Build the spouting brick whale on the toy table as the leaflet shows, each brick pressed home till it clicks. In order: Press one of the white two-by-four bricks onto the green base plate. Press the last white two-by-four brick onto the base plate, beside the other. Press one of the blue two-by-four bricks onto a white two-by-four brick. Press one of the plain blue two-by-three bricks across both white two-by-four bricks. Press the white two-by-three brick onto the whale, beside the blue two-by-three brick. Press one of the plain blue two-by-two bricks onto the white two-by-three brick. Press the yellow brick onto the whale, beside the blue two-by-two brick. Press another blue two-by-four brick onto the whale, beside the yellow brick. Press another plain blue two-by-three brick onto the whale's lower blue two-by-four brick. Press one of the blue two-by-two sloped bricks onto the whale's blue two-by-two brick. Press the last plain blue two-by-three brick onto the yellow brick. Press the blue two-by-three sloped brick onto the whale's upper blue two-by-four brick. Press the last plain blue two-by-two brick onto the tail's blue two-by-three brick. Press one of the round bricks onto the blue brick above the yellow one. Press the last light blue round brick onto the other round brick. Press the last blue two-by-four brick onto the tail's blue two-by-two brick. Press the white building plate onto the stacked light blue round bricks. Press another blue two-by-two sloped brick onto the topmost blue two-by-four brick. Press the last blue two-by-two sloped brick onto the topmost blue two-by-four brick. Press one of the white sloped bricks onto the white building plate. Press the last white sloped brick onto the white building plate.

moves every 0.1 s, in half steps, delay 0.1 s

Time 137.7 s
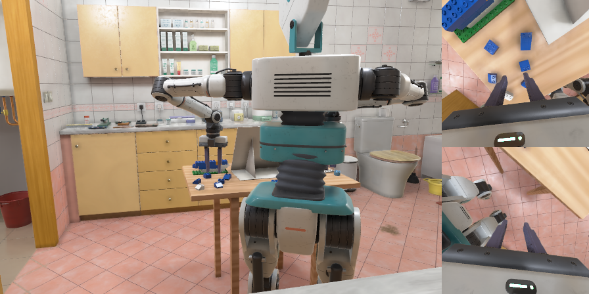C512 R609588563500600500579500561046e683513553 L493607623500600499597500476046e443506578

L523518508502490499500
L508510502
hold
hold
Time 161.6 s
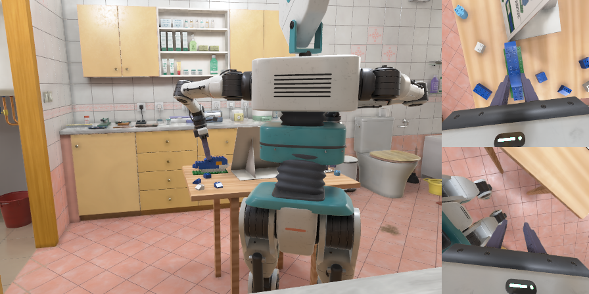C512 R609588563500600500579500561046e683514553 L484602672521598504516500401030e461510599

L501518497498500501500
L502524495
hold
hold
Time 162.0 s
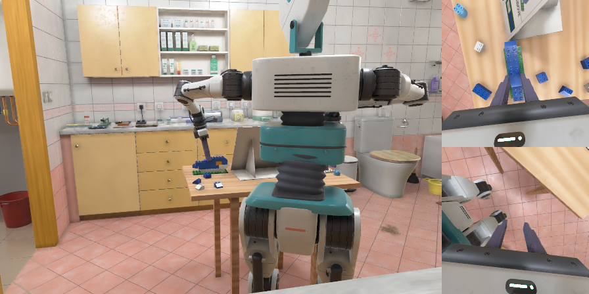C512 R609588563500600500579500561046e683514553 L484603672521598504517501401030e462510599

L501510497498500501500
L500502500500500500516
L500500500
hold
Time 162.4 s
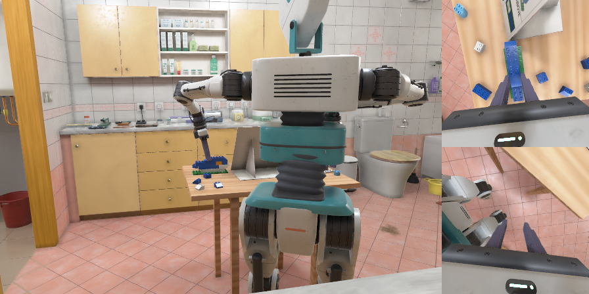C512 R609588563500600500579500561046e683514553 L484603672521598504517501401030e461510599

hold
L500498500
L500490500
L500480500
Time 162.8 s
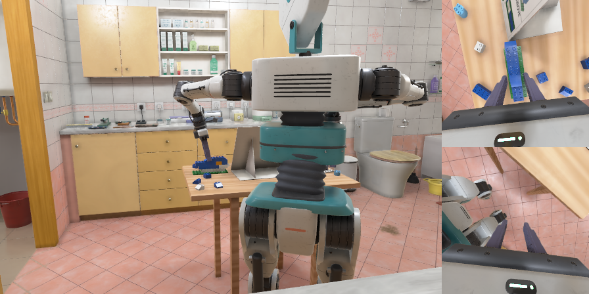C512 R609588563500600500579500561046e683514553 L484602672521598504517501401046e461510599

L501464497
L500454491
L499460478499496503500e476474481
L498476463498492505500
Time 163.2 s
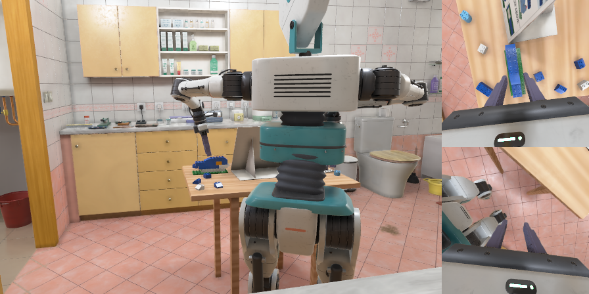C512 R609588563500600500579500561046e683514553 L484594670521598505517501401046e459507597

L497500445496486509500
L494524432496480514500
L494546432494478515500
L495560437493478516500
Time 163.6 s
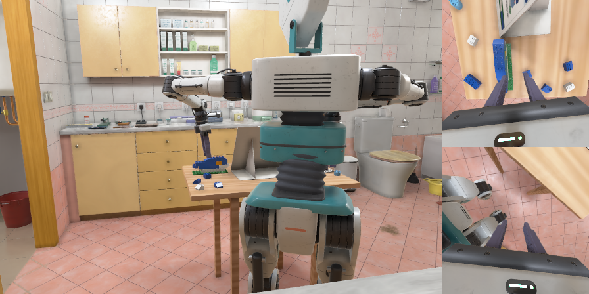C512 R609588563500600500579500561046e683513553 L483596658511599505529501404046e451504589

L497564454492478514500
L498558471494482510500
L498542488495488507500
L498526497498494505500
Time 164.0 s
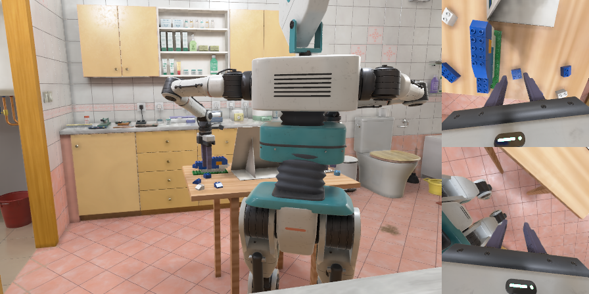C512 R609588563500600500579500561046e683513553 L482609649502600501543500410046e451506588

L500512500499498503500
hold
hold
L501510497
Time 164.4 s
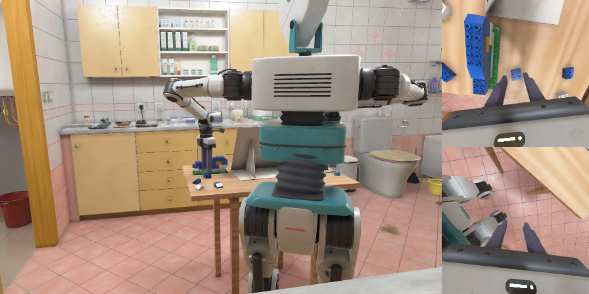C512 R609588563500600500579500561046e683513553 L482612649500600500544500410046e452507590

L503520496e508500510
L501528497
L501530502
L500526500
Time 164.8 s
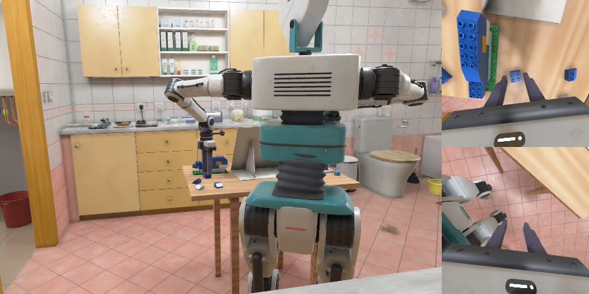C512 R609588563500600500579500561046e683513553 L482616648500600500544500410046e453508592

L500516500
L500508500
hold
hold
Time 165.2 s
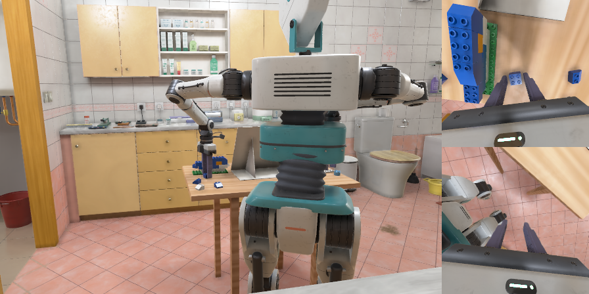C512 R609588563500600500579500561046e683513553 L482619648500600500544500410046e455509593

L500500500500498500460
L500500500500498500460
L500500500500500500460
hold
L500500500500500500462
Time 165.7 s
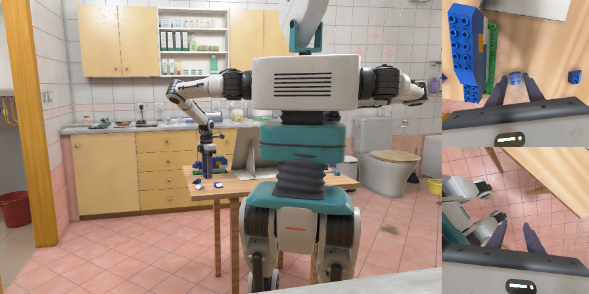C512 R609588563500600500579500561046e683513553 L482619648500600500545500411038e455509593

hold
L500498500
L500488500
L500472500
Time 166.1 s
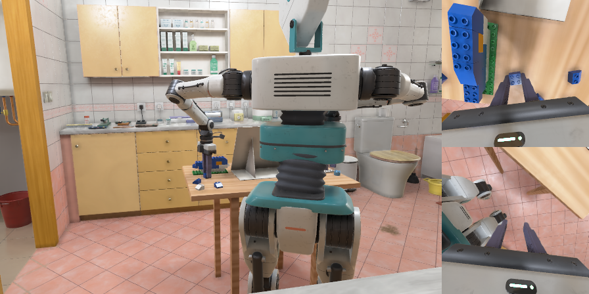C512 R609588563500600500579500561046e683513553 L482619648500600500545500411030e455509593

L499448503500502500500
L497428506500506500500
L488416520499514498500
L476414536497520499500
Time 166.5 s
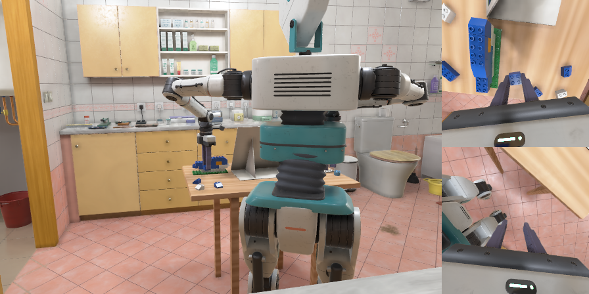C512 R609588563500600500579500561046e683513553 L482606649500600500542500409030e451506589

L465432556498524501500
Re500502500 L459458571501524502500e528488535
L459490571501522502500e539494542
L463512562501518502500
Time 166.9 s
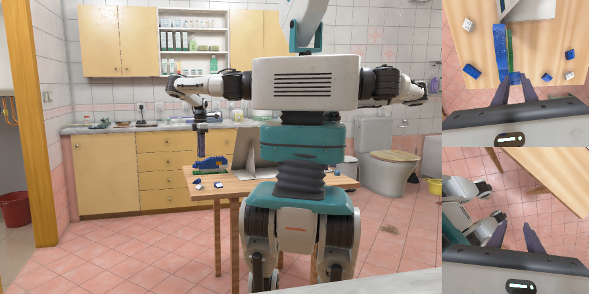C512 R609588563500600500579500561046e683513553 L474594662500600500525499403030e454503592

L476524536501512502500
L488524516503508501500
L497514506
hold
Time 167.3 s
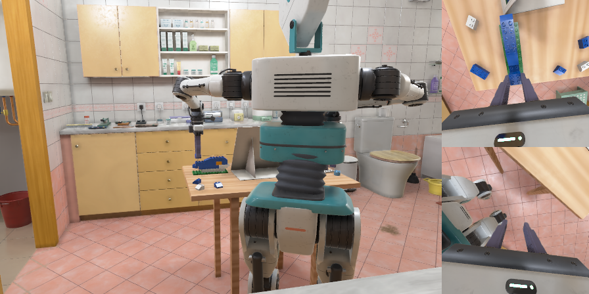C512 R609588563500600500579500561046e683514553 L470598669500600500517500401030e461505599

L500502500
hold
hold
hold
L499510498
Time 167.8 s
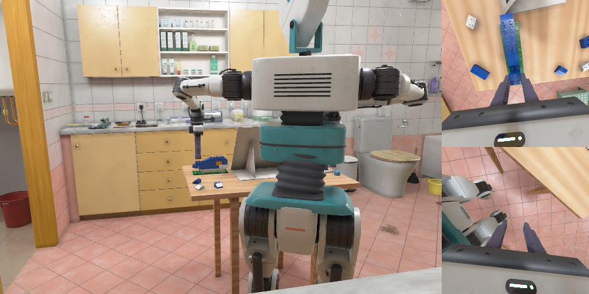C512 R609588563500600500579500561046e683514553 L470598669500600500517500401030e461506599

L497520499
L498522501
L500518500
L502514499
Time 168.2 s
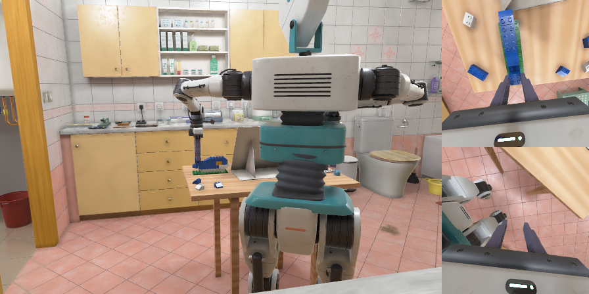C512 R609588563500600500579500561046e683514553 L469602669500600500517500401030e461507599

L503512498499502498500
L503518496
L504520495
L504522495497500499500
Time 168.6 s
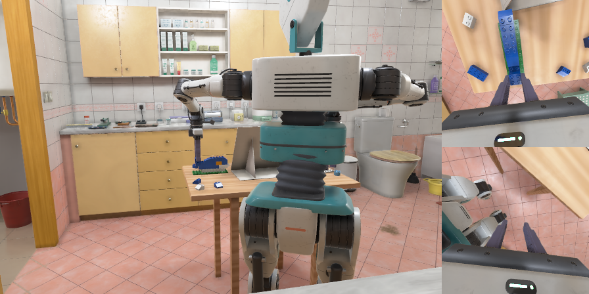C512 R609588562500600500579500561046e683514553 L469602669501600501516501401030e462508600

hold
hold
L501508497498500501500
L500496500
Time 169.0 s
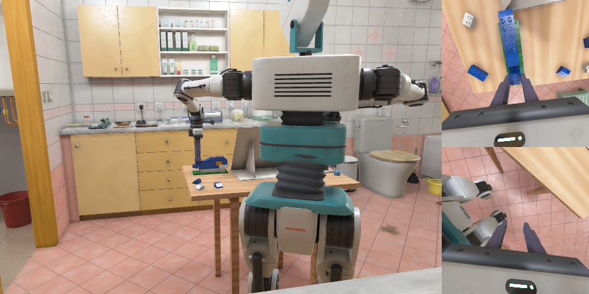C512 R609588562500600500579500561046e683514553 L469602669500600500517500401030e462508600

L498492501
L500494500
L502502499
L503508501
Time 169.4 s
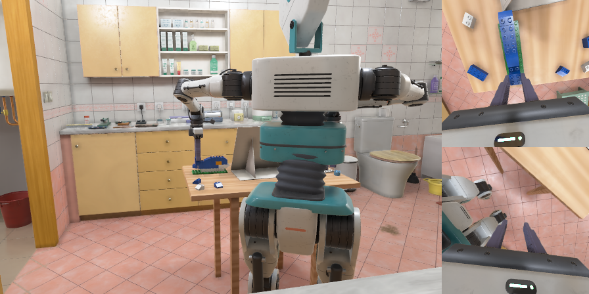C512 R609588563500600500579500561046e683514553 L469602669500600500517500401030e462508600

L503510501
L502512499
L503516498
L503518498
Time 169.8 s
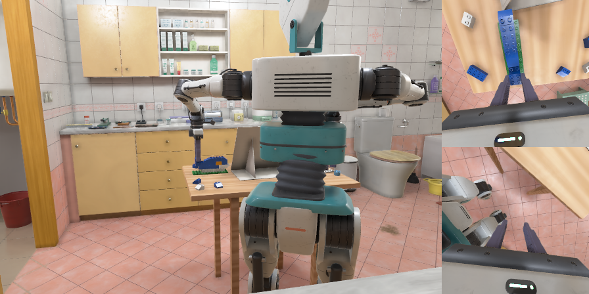C512 R609588563500600500579500561046e683514553 L469603669500600500517500401030e462508600

L503516496
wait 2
L502508499
L500502500500500500516
L500500500
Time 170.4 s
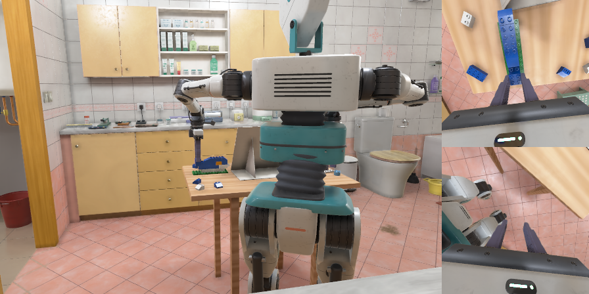C512 R609588563500600500579500561046e683514553 L469603669500600500517500401030e462509600

hold
hold
hold
hold
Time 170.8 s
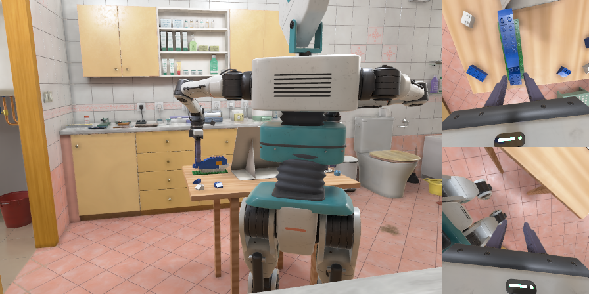C512 R609588563500600500579500561046e683514553 L469603669500600500517500401046e461508600

L500498500
L500492500
L500482500
L498468501
L497456502
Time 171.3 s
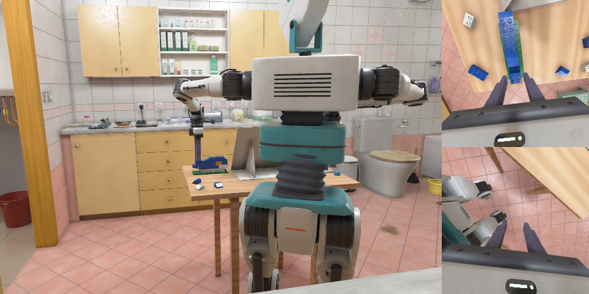C512 R609588563500600500579500561046e683514553 L470601669500600500517500401046e461508599

Re500500500 L490452510e501480502
L486456517e508482510
L487470518
L491484512
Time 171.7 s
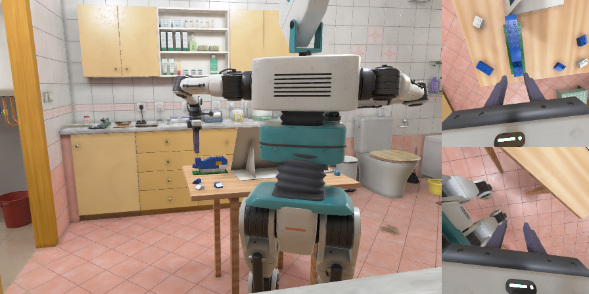C512 R609588563500600500579500561046e683514553 L467591672500600500517500401046e461504599

L495494507
hold
hold
B501500499
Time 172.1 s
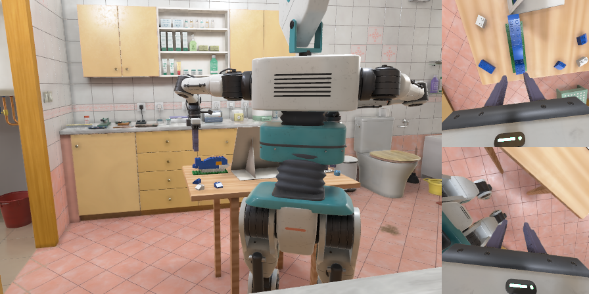C512 R609588563500600500579500561046e683514553 L466589673500600500517500401046e462504600

B508500490
B521500474
L505502504 B536499456
B547497444
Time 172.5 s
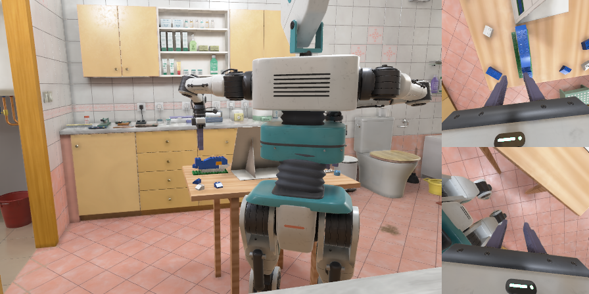C512 R613587566500600501582499557046e686514553 L477589683500600501512501401046e466504607

L506502503 B551497438
R502500499 B550497439
B543498447
L497498499500500500500 B533499460
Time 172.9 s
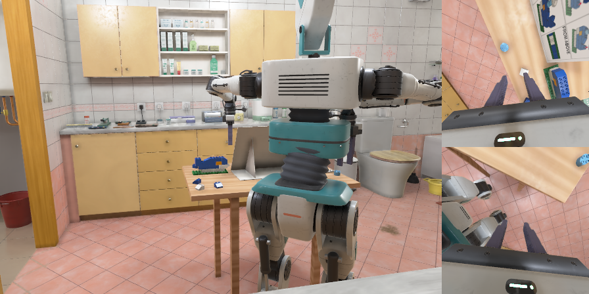C512 R632588576500600500591500541046e700514550 L520590717500600500493500400046e495504643

L495498498 B518499477
L494498497
L493498495
hold
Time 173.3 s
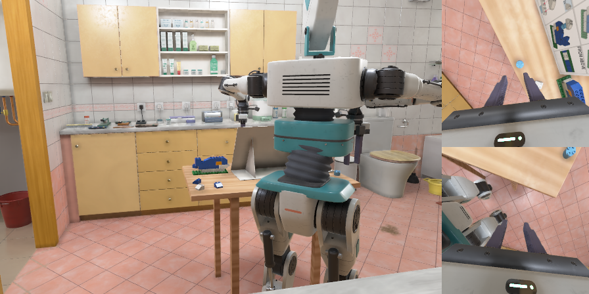C512 R639588578500600500593500536046e707514547 L535589725499600500487500401046e510504658

hold
hold
hold
hold
hold
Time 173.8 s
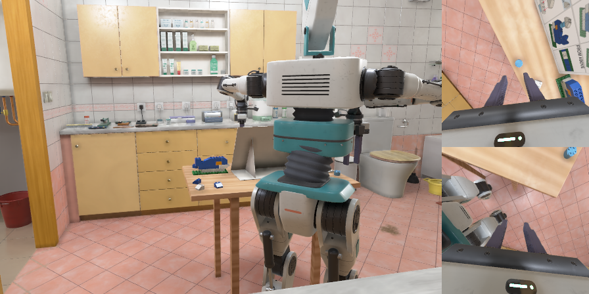C512 R638588578500600500593500536046e706514547 L534589725500600500487500401046e509504657

L503510496500502500500
L505520493500508500500
L505530493500518500500
L508538493500528500500
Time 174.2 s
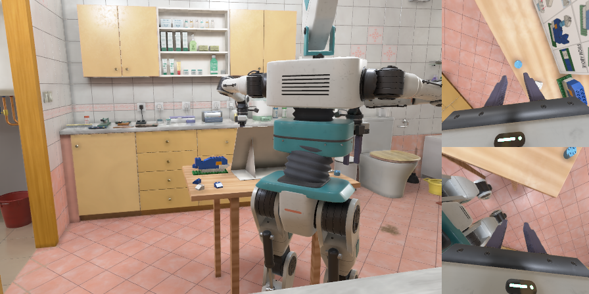C512 R638588578500600500593500536046e706514547 L535592724500600500483500401046e508504657

L508542493500534500500
L507542492500536500500
L504540491500536500500
L507540492500536500500
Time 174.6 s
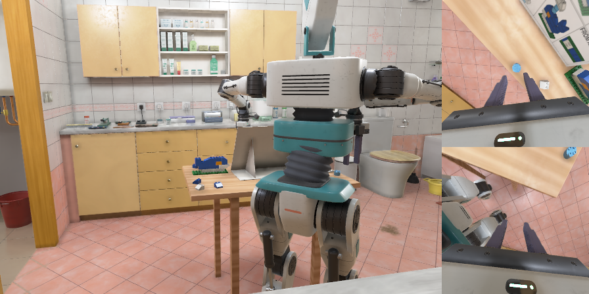C512 R638588578500600500593500536046e706514548 L536601722500600500458500409046e510508657

L508540493500536500500
L508538493500534500500
L505528493500526500500
L503518494500516500500
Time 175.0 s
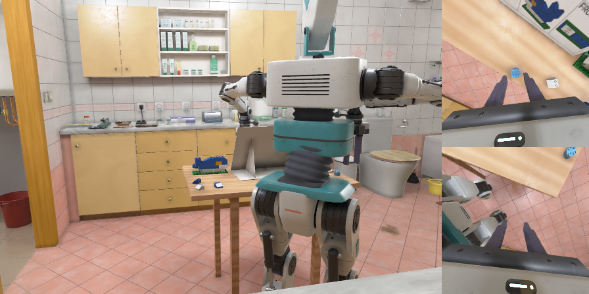C512 R638588578500600500593500536046e706514547 L538610721500600500436500423046e511512657

hold
L502502499500502500500
hold
hold
L500510500
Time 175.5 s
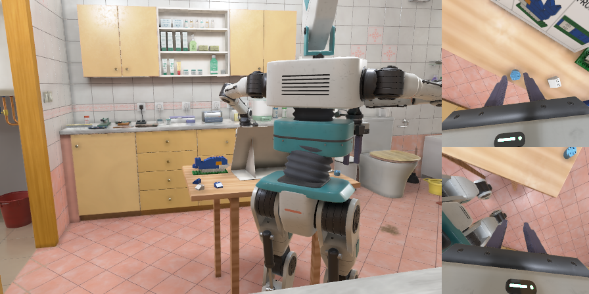C512 R638588578500600500593500536046e706514547 L538611720499600500432500427046e511513657

L501522502501500497500
L501530502e515510506
L500530500500500500500e516510505
L500522500
